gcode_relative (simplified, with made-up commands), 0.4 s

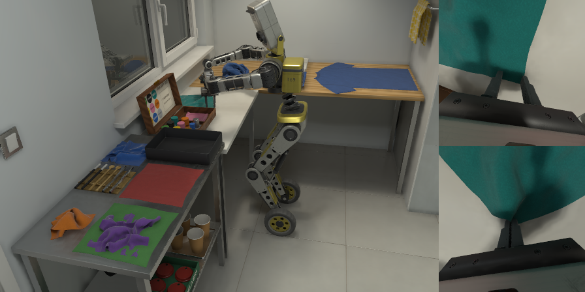R 530 -262 23, 0 0 -100, 99 -10 0, 2. L 461 -48 19, 0 1 -100, -96 -30 0, 39. Base. Camera -242 2148 959, 25 -84 -48, -96 -26 -5

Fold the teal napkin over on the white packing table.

T2 G91 G1 X-0.2 Y0.2 Z-2.7
